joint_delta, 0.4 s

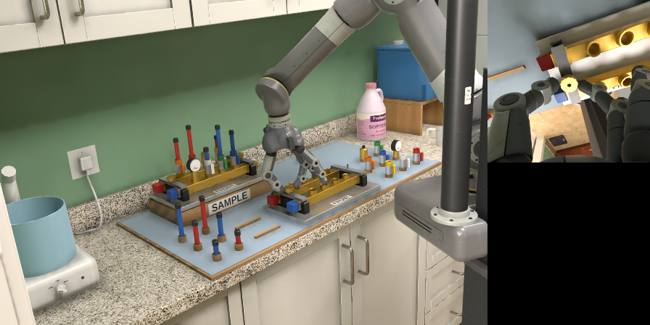R joints -56 22 -10 109 -16 61 115, 405 349 980, 1 -7 -100, 8 -99 7, 29, tips 0 -28 175, 30 104 173, 0 25 178, -30 97 175. Torso joints 752. Camera -887 789 1502, 92 -23 -31, -27 -96 -9

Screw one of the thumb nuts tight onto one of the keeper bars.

R576477594532464447063502t500500500i500512491m500501500r500519489
